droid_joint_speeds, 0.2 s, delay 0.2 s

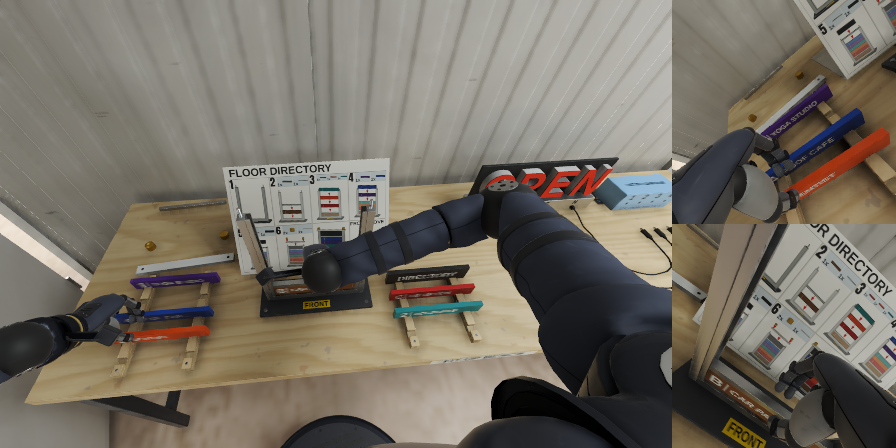R joints 68 30 -103 112 24 -82 105, 477 -74 95, 1 1 -100, 99 -16 1, 28, tips 15 25 124, 24 68 125, 6 68 126, -10 39 65, -21 39 59. L joints 84 72 -123 110 30 -29 66, 477 337 86, 0 0 -100, -98 20 0, 22, tips 15 -28 125, 24 -65 125, 6 -66 125, -10 -40 66, -21 -39 59. Torso joints 730. Base. Head -17 49. Camera 125 -22 698, 63 -19 -76, -29 -96 0

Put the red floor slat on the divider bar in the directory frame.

[0.00, 0.00, 0.00, 0.00, 0.00, 0.00, 0.00, 0.71, 0.000, 0.000, 0.000, 0.000, 0.000, 0.000, 0.000, 0.000, 0.000, 0.000, 0.000, 0.000, 0.000, 0.000, 0.000, 0.00, 0.00, 0.00, 0.00, 0.00, 0.00, 0.00, 0.77, 0.000, 0.000, 0.000, 0.000, 0.000, 0.000, 0.000, 0.000, 0.000, 0.000, 0.000, 0.000, 0.000, 0.000, 0.000, 0.000, 0.000, 0.000, 0.00, 0.00, 0.00]
